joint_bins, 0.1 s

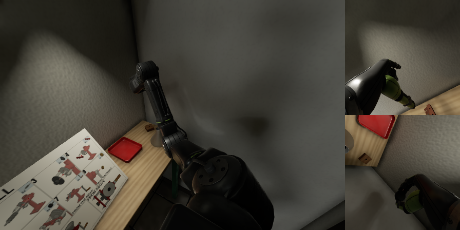R joints 48 35 16 96 10 -95 -93, 526 -588 333, 29 -88 -38, 77 45 -45, 24, tips 15 27 124, 24 67 126, 6 65 125, -10 43 56, -22 41 51. L joints 46 60 -16 119 46 -77 34, 533 331 343, 46 1 -89, -89 -1 -46, 72, tips 15 13 123, 15 -106 124, 6 -43 74, -10 -40 66, -22 -39 59. Torso joints 425. Base. Head -60 34. Camera 67 -80 612, 41 -72 -56, -87 -50 0

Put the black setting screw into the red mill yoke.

127 128 128 128 128 129 128 24 128 128 128 128 128 128 128 128 128 128 128 128 128 128 128 128 128 128 128 128 128 128 192 128 128 128 128 128 128 128 128 128 128 128 128 128 128 128 128 128 134 128 128 128
